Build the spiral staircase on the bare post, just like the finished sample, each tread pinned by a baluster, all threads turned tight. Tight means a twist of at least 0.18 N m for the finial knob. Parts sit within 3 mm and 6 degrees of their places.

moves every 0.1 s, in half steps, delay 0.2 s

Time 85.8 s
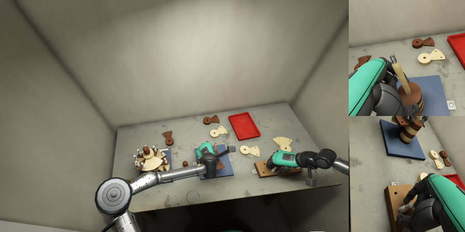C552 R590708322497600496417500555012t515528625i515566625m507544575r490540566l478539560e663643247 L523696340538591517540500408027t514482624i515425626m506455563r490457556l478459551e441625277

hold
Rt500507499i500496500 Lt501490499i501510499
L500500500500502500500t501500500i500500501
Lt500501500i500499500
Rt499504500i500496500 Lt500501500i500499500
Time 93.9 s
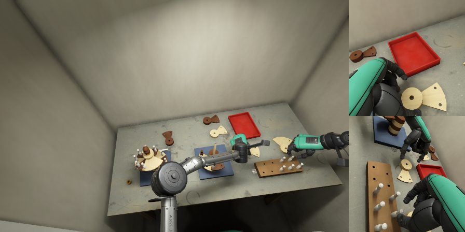C552 R614697334497600495412499548012t515528624i515566625m506544574r490540566l479539559e663642248 L566709353542591504511500401042t515492624i515414626m506457574r490460566l479461560e478633291

hold
hold
L498518498
L496536498
L498540498
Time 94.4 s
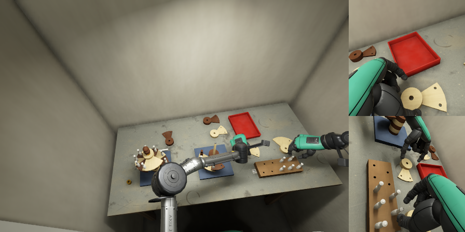C552 R614698334497600496412500548012t515528624i515566625m506544574r490540566l479539559e663642248 L567709353542591505512500401042t515492624i515414626m506457574r490460566l479461560e478635291

L500530500
L500518500e496526500
L500510500e492526499
L498504502
hold
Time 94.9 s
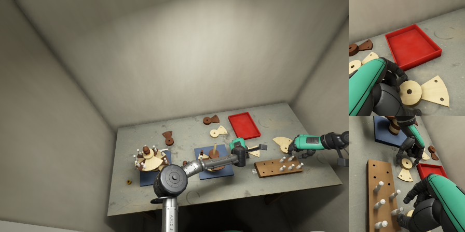C552 R614698334497600496412500548012t515528624i515566625m506544574r490540566l479539559e663642248 L566717353542591505512500401042t515492624i515414626m506457574r490460566l479461560e478641291

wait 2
Lt500498500i500502500
Lt500492500i500507500
Lt500489500i500511500
Lt500489500i500511500
Lt500497500i500504500
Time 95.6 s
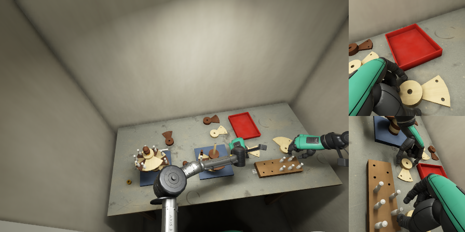C552 R614698334497600496412500548012t515528624i515566625m506544574r490540566l479539559e663642248 L566718353542591505512500401041t515492624i515415626m506457574r490460566l479461560e478643291

Lt501486498i502514497m500500498r500499498l500500498
Lt502473493i503527492m500500497r500500497
Lt503466490i504533489m500500497l500500497
L500496500t503468490i504531490m500500497r500500497
L500478498t503467490i505532490m500500497r500500497l501499498
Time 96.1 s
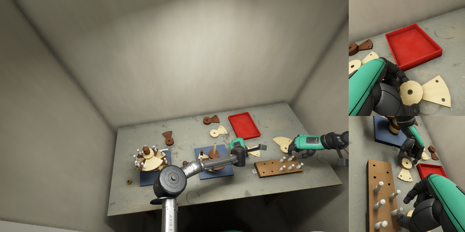C552 R614698334497600496412500548012t515528624i515566625m506544574r490540566l479539559e663642248 L566718353542591505512500401027t515483624i515425625m506457573r490460564l479461558e478643291

L500456500t502470492i504529492m500500497r500500497l501499498
L500432500t501473493i502527492m500500497r500500497l501499498
L496418500500502500500t502476494i502524494m500500497l500500498e482452496
L486408497500506500500t502479495i503521495m500500497r500499497l500500498e471444493
L475404493500512500500t502481496i503519496m500500497l500500498e453444487
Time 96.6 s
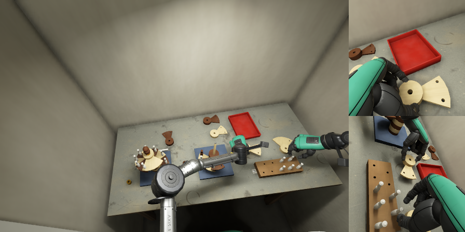C552 R614698334497600495412500548012t515528624i515566625m506544574r490540566l479539559e663642248 L566709353542591505512500401026t515482624i515425625m506457568r490460560l479460555e476639291

L453410489500522500500t501483497i501518497m500500497l500500498e432450481
L437418485500528500500t501482496i501518496m500499498r499499498l500499498e418456473
L425428482498534500500t502480496i502519496
L422432480498536500500
R500500500 L418436479500538500500i502521495m500499499r500498499
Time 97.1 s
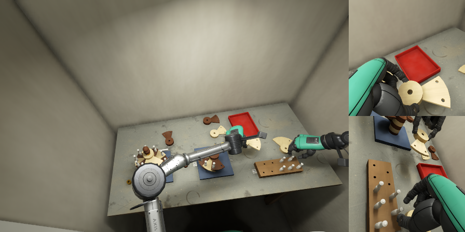C552 R614698334497600495412500548012t515528624i515566625m506544574r490540566l479539559e663642248 L557686351542591499498500400027t515482624i515425625m506456564r490459557l479459552e462625287

L418436479500538500500t502478496i502522495
L420436481498538500500
L422438480498536500500
L427446482498534500500i503521495e459508471
L437456485498528500500t501479495
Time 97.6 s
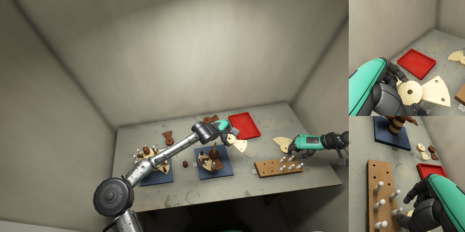C552 R614698334497600496412500548012t515528624i515566625m506544574r490540566l479539559e663642248 L536668344539591486465500406027t516482624i515425625m506455562r490457556l478459551e441625277

L461480490500520500500
L480506496
L492514499498504500500
L498510500
L500506500
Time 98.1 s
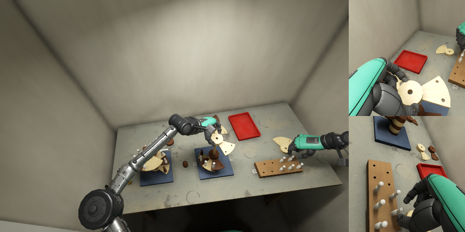C552 R614698334497600496412500548012t515528624i515566625m506544574r490540566l479539559e663642248 L523660340535591478446500416027t515482624i515425625m506455562r490457556l478459551e433627271

hold
hold
hold
R500514502 L500510502498498500500
R498530502 L500520504496496500500
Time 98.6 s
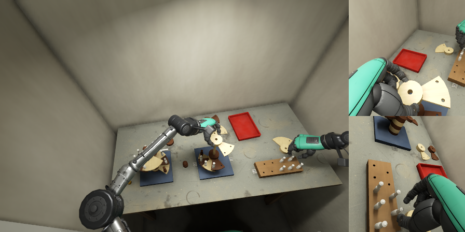C552 R614698334497600496412500548012t515528624i515566625m506544574r490540566l479539559e663642248 L523661340535591477446500416027t515482624i515425625m506455562r490457556l478459551e433628271

R498540502 L500526504496496498500
R500538502 L500526502
R500530500 L498526500
R500520498 L500526498
R500512500 L500530498
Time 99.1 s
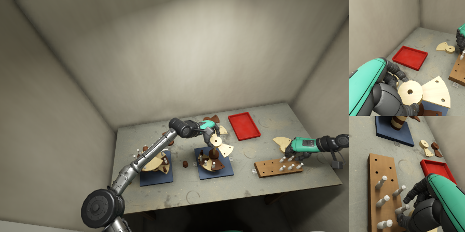C552 R614706335497600495412500548012t515528624i515566625m506544574r490540566l479539559e662643249 L523667341537590476448498415027t515482624i515425625m506455562r490457556l478459551e433630272

R500506500 L500538500t503478495
L500554500e500512502
L500568500e500518502
R500500500 L500574500
L500572500
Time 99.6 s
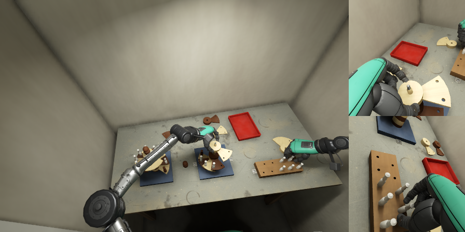C552 R614708335497600495412500548012t515528624i515566625m506544574r490540566l479539559e662644250 L522678341537590476448498415028t516482624i515425625m506455562r490457556l478459551e432634272

L500556500
L502536498
L502518498
L500510500
L500504500
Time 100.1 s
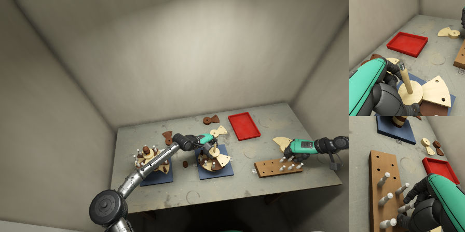C552 R614708335497600496412500548012t515528624i515566625m506544574r490540566l479539559e662644250 L523693341537590476448499415028t516482624i515425625m506455562r490457556l478459551e433640272

hold
Lt501477495i502522495
hold
Rt500502500i500497500 Lt500483497i501517497
Rt500505500i500495500 L500502500500498502500t500494499i500506499
Ri500495500 Lt500501500i501500500
Rt500504500i501495500 L500502500500498500500i501499500
Rt500504500i501495500 L500502500t501501500i501498500
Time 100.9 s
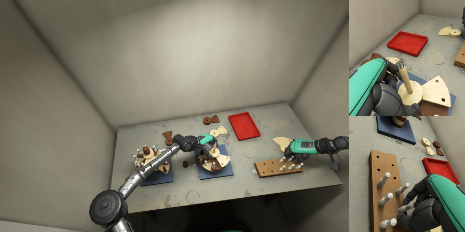C552 R614708335497600496412500548007t515531624i515563626m506544574r490540566l479539559e662644250 L523693341537590476448499414029t516483624i515425625m506455562r490457556l478459551e433640272

Rt500504500i501495500 Lt500502500i500498500
Rt500504500i501494500 Lt500505500i500494500m500501502r500501501l500501501
Rt500502499i500496499 Lt499508500i499492500m500501506r500501502l501503503
R500496500t501507498i501492497m500500498r500500498l500500498 L500496500t499506500r500502506l500502505
R500476500t501512496i502488495m500500497r500500497 L494476503500502500500t499503500m500500506r500501504
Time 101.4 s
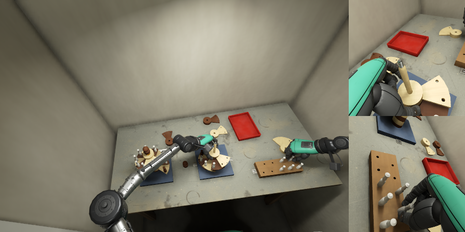C552 R614708335497600496412500548001t515535625i516558626m506544574r490540566l479539559e662644250 L523694341537590477449499414035t516488624i516420625m506455563r490458556l478459551e432640272

R500450500t501513495l501500497 L483454504m500500506r500503504l500500503
R494424499t501515495i502487495m500500497r500500497 L460440496502494502500r500502503e475470475
R484410498500502500500m500500497r500500497l501501497 L438434479502486504500m500500504r500501503l501500502e457462453
R452420495500506500500m500500497 L419440467503480506500r500500502e445466434
R420438493500510498500t502514496i502486495m500500497r500500497l500500498 L412448458503476506500r500500502l500500502e440476419
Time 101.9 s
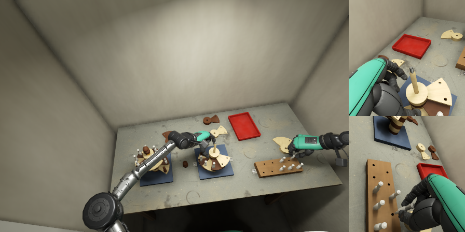C552 R613696335497600496412500548000t515536624i516556625m506544571r490540563l479539556e663643249 L517684341537590478451499413042t515492624i515414625m506456573r490461563l478461556e430637270

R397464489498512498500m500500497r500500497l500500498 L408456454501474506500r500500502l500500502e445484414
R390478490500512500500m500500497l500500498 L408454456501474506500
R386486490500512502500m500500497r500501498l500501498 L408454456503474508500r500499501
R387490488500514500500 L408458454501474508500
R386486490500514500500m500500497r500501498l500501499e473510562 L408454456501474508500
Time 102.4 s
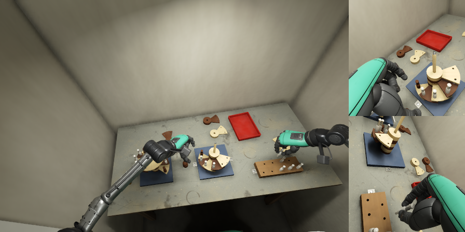C552 R590684332498600496417501556000t515536624i516556626m506544566r490540559l479540553e661643253 L494670330536593489472500404042t515492624i515414625m506456574r490461565l478461559e416631249

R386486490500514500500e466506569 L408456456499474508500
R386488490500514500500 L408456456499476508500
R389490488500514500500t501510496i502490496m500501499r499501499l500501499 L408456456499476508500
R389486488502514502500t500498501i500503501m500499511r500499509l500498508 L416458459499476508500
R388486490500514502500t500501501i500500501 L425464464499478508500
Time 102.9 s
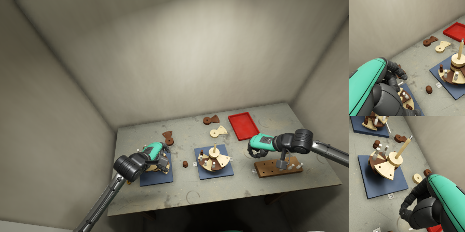C552 R560681329498600495425502566000t515541623i517551624m507544563r490541557l478541552e653646271 L469659318531595499496500400042t515492624i515414625m506456574r490460566l478461559e409635226

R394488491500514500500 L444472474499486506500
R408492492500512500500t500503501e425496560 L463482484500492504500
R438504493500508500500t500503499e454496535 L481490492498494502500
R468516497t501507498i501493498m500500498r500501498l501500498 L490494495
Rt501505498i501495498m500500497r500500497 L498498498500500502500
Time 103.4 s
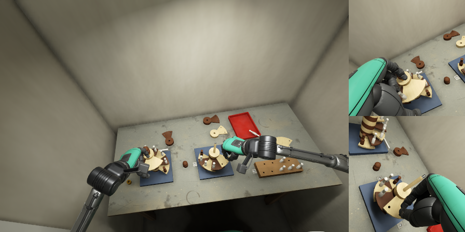C552 R533678326498600496433502574000t515540625i517553626m507543574r490540566l478539559e634647290 L454652311526596503510500401042t515492624i515414625m506456574r490460566l478461559e408638215

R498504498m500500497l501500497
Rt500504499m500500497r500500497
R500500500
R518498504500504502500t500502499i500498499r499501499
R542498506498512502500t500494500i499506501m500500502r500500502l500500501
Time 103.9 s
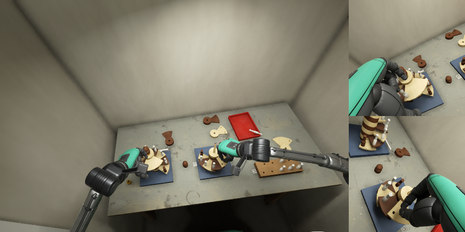C552 R531680326498600496433502574000t515541624i517552625m507543570r491540562l479539556e631648292 L453651310526597503511500401042t515492624i515414625m506456574r490460566l478461559e408638214

R571498512495518506500t500488500i498512501m500500504r500500504l500500503
R593498516495524508500t500488500i498512500m500500505r500500504
R607496517495528508500m500500502
R611496518495530508500t500496500m500500501l500500501
R611496518495530510500i500502500
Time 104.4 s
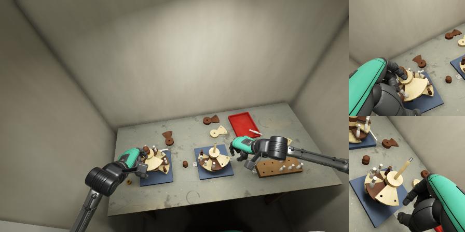C552 R547680329492600494445501584008t515530624i515563626m507543574r490540565l479539559e641648284 L453651310526597503511500401042t515492624i515414625m506456574r490460566l478461559e408638214

R609496518497530510500
R611496518497528508500
R611496518497528508500
R605496517497528510500
R595496514499526508500
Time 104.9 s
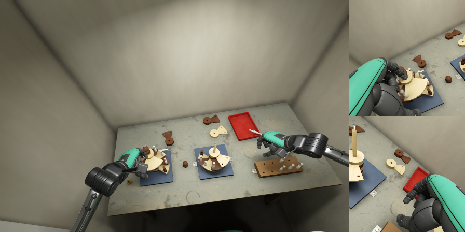C552 R576679334482598494469500595012t515528624i515566625m507543574r490540566l479539560e657645263 L453651310526597503511500401042t515492624i515414625m506456574r490460566l478461559e408638214

R573498512499520506500
R547498509500512504500
R528500505500508502500
R514500503
R506500501
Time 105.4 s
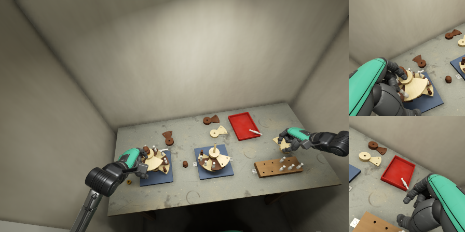C552 R595678337474597497487500599012t515528624i515566625m507543574r490540566l479539560e663640248 L453651310526597503511500401042t515492624i515414625m506456574r490460566l478461559e408638214

hold
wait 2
Rt500498501i499504501
Rt500488502i499515502
Rt500474501i499528501
Rt501468499i500532498
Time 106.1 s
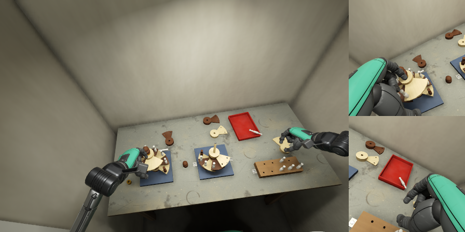C552 R596678337474597497488500599014t515527625i515568626m507543574r490540566l479539560e663640246 L453651310526597503511500401042t515492624i515414625m506456574r490460566l478461559e408638214

Rt500471497i501525497
Ri501514497
Rt500492498
hold
Rt501500500i500499500
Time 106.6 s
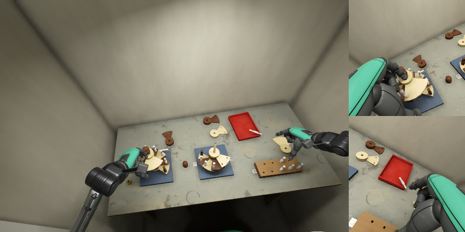C552 R596678337474597497488500599070t515489623i515605624m507543574r490540566l479539560e663640246 L453651310526597503511500401042t515492624i515414625m506456574r490460566l478461559e408638214

R497504508500506498500t500506501i500494502
R494512519501512494500t500511501i500488501
R488524535501520490500t500514501i500484498
R485532547501526486500t500512497i500488496
R482536552500530482500t500511491i500490489e472518575
R482538554500532482500t500513483i501489485e463518581
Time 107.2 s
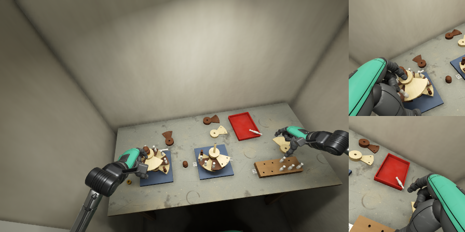C552 R595681341478598499497500600054t515498624i515592625m507543574r490540566l479539560e662642252 L453651310526597503511500401042t515492624i515414625m506456574r490460566l478461559e408638214

R482536554500532482500i501489487e455524582
R482542554498534482500t500510490i501490493
R482540556498534482500t501511496i501491498
R482540556498532482500t501510499i501489500
R482540556496532481500t502510500i501495500
